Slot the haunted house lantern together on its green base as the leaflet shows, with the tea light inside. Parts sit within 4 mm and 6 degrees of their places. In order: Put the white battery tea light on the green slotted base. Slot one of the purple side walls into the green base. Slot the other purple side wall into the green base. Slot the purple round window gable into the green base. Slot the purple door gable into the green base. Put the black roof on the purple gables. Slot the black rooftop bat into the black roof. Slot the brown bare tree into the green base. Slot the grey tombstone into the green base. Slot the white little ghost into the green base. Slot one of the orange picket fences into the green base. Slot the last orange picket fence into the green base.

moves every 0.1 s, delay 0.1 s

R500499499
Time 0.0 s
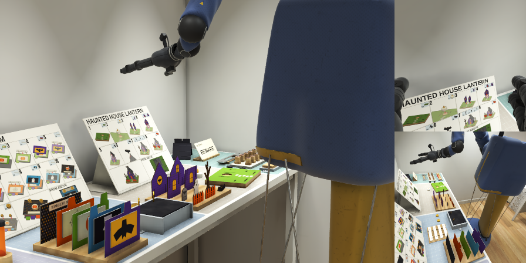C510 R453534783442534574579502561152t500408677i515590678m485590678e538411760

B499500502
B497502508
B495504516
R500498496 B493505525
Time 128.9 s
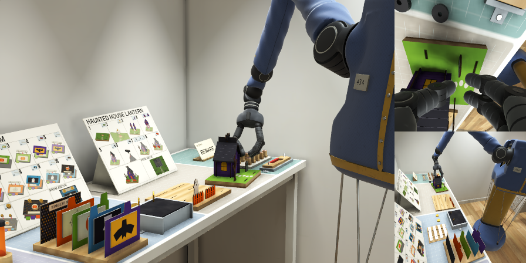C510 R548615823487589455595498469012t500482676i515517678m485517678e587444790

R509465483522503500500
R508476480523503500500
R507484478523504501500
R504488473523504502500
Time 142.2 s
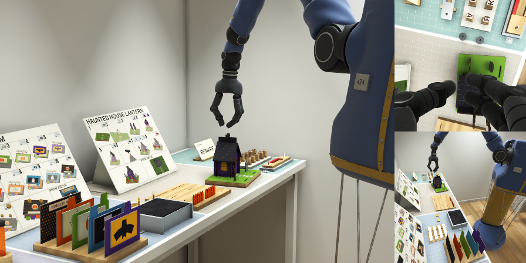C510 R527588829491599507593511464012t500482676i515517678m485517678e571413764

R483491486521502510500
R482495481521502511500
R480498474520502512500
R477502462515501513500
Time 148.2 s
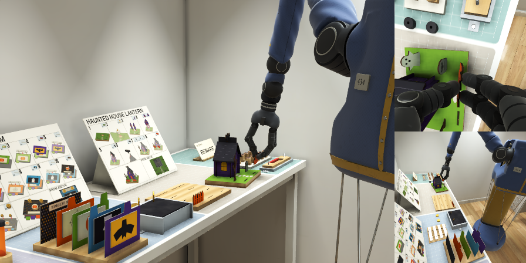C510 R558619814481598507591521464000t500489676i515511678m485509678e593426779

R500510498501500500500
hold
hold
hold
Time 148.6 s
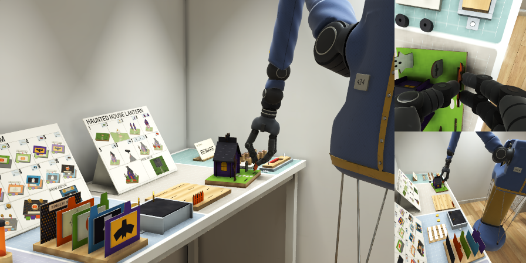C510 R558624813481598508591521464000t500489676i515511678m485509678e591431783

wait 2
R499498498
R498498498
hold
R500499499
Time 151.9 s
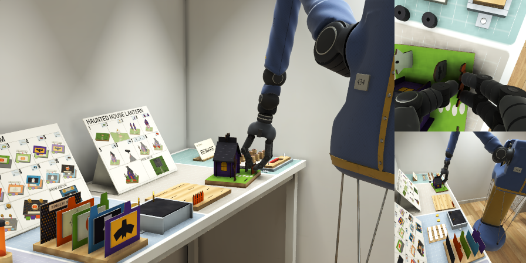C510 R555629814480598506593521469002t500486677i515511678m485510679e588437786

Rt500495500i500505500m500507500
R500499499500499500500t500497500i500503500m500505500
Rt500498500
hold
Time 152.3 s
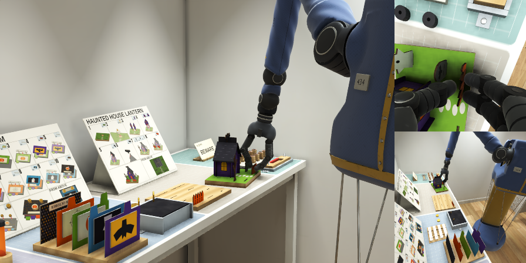C510 R554629814480598506593521469011t500482677i515516678m485516678e588436786

hold
Ri500501501
R501498499
R501493499
R500484499
R500472499
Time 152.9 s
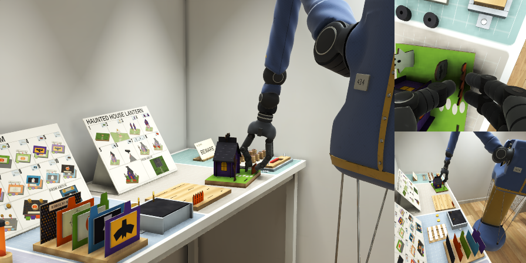C510 R555627814480598506593521470013t500482677i515517679m485517679e588436786

R501459499
R498450493500501500500e511466475
R495446483500502498500e508461468
R489453470501503497500
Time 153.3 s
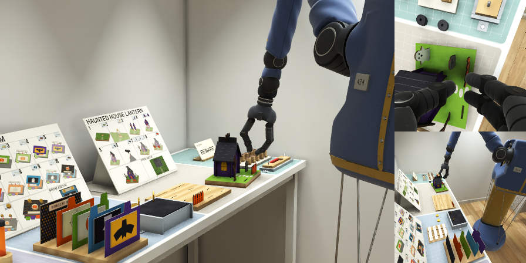C510 R554610813481598507593521469013t500482677i515517679m485517679e592423777

R482468456501504497500
R476482447500504497500
R473492444500503497500
R473496443499503497500
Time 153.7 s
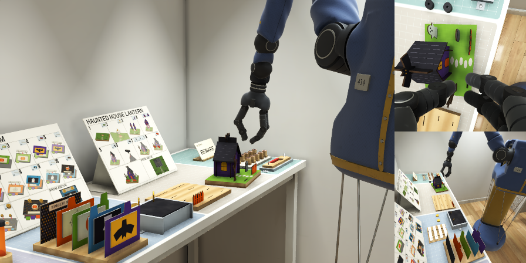C510 R546598794486599509592517464013t500482677i515517679m485517679e590409763

R472499443498503498500
R471500445497503498500
R470501445497502498500
R469501446497502498500e466506497
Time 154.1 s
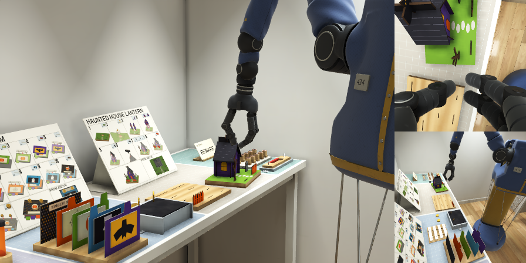C510 R534598770490599507591512459013t500482677i515517679m485517679e579407758

R468503446497503498500e473512506
R468504447497503498500e481521517
R467504448497502498500
R467506449496502497500
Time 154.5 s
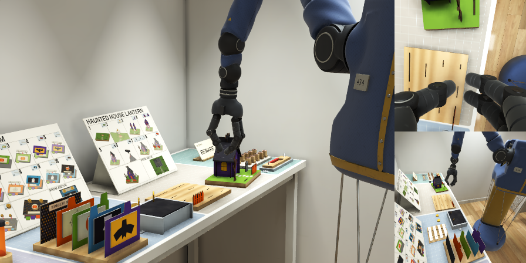C510 R520599747494600504589507455013t500482677i515517679m485517679e567411759

R466509449496503496500
R466514451496503495500e451529502
R467520454496503494500e447535502
R474529463496502495500e451541507
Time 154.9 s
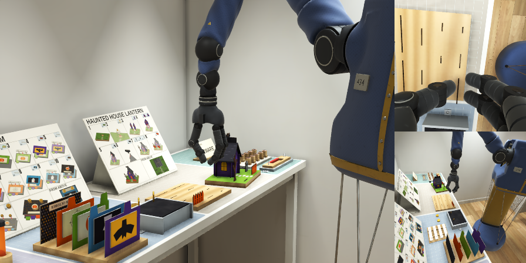C510 R505605726502600500588498452013t500482677i515517679m485517679e548420760

R486536479497501497500
R495534492499501499500
R500526498
R502515499
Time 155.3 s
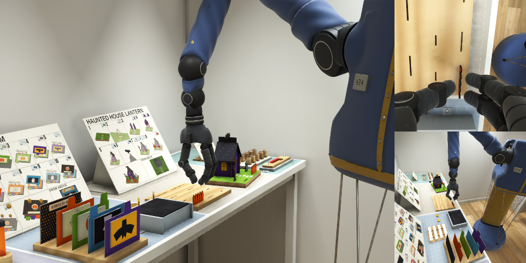C510 R499619718507600497586492450013t500482677i515517679m485517679e531437763

hold
R501499499
hold
hold
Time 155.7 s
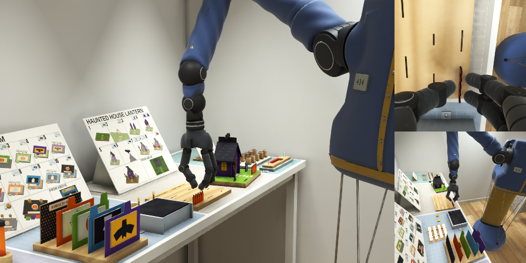C510 R499622718506600497586493450013t500482677i515517679m485517679e529441765

hold
hold
R502499500
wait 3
R502506499
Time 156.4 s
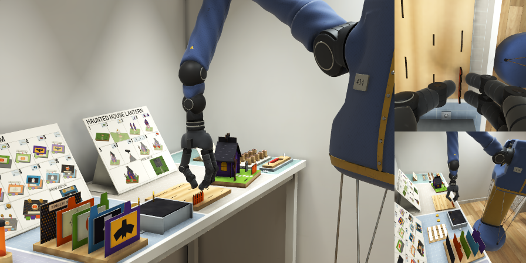C510 R499622718506600497586493450013t500482677i515517679m485517679e529441765

R503514499e492517506
R503517500e491519506
R501513500t500505500i500495500m500495500e493516505
R501507499i500494500m500494500e496511504
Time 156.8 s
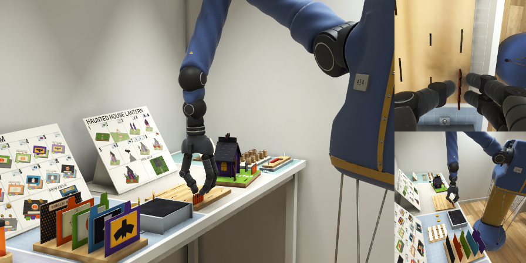C510 R500627718506600497586493450013t500482677i515517679m485517679e526446767

R502502499t500505500i500494500m500494500e498507503
R502499499t500505500i500493500m500494500
Rt500505500i500494499m500495499
Rt500502499i500498499m500498499
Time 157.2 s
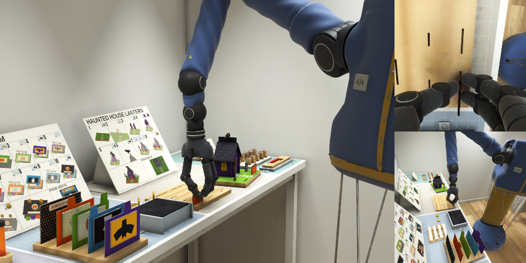C510 R500630718506600497586493450001t500487677i515511679m485511679e525448767

Rt500504498i500497498m500496498
Rt500507496i500494497m500494497
R501494499i500494497
R501489499t500508496i500493497m500493497
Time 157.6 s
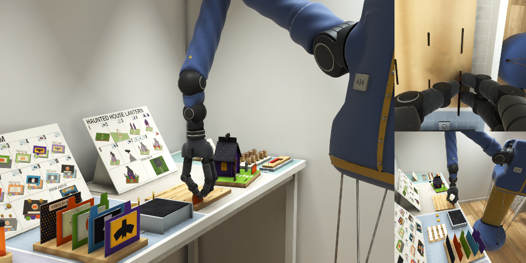C510 R500630718506600497586493450000t500488676i515510678m485510678e525449767

R501482500t500508497
R502476501
R504466506500499502500e521468491
R508460512501498504500
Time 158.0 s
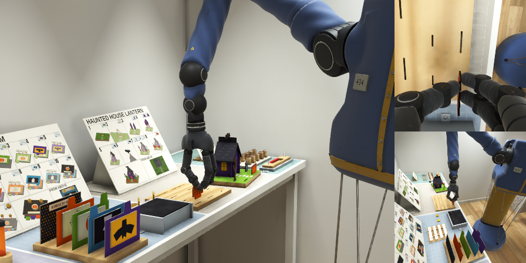C510 R500621718506600497586493450000t500489676i515509678m485510678e529442766

R515460525503498506500
R521464536503497507500
R527470544503497507500e553465498
R531475547503497507500e552471498
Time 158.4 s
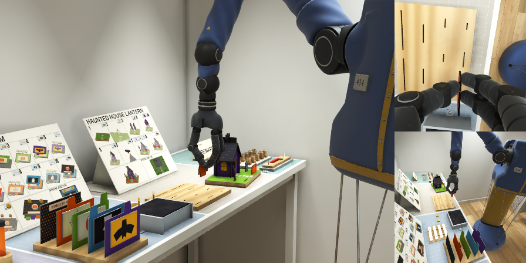C510 R506606731496600500588503453000t500489676i515509678m485510678e547423762

R533480548504497507500e552477501
R534484548504498507500e552483503
R536487548504498506500e551488504
R538489548503498506500e550491504
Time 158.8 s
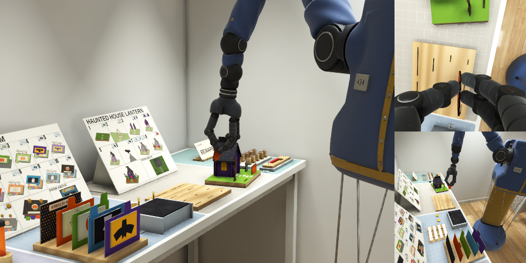C510 R520598751485599504589515457000t500489676i515509678m485510678e570412762

R539494547503498506500e548496507
R540498547504498505500
R540506546504498505500
R538515544504498505500
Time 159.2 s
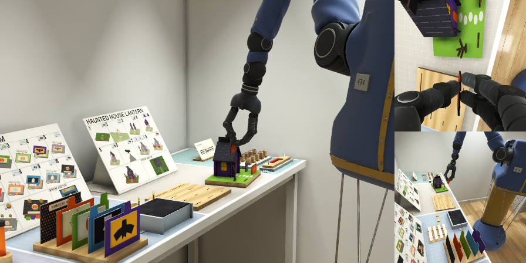C510 R536596772477597508589525461000t500489676i515509678m485510678e592409763

R533529536503498505500
R526540528503498504500
R516544518503499503500
R508541508
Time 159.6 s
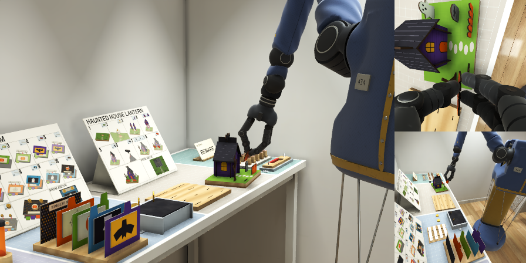C510 R549610787469594511588533465000t500489676i515509678m485510678e606420775

R503532500
R501522498501500500500
R500511498
hold
